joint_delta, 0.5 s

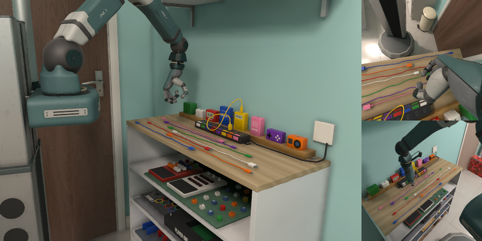R joints -32 39 93 57 -111, 502 231 139, 38 -43 -82, -70 44 -56, 10, tips 17 29 106, 18 65 108, 7 43 74. Torso joints 712. Base. Camera 89 -1000 376, 31 92 -24, 95 -32 1

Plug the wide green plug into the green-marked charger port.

R466563407626343501t500500500i500500500m500500500 B500500500
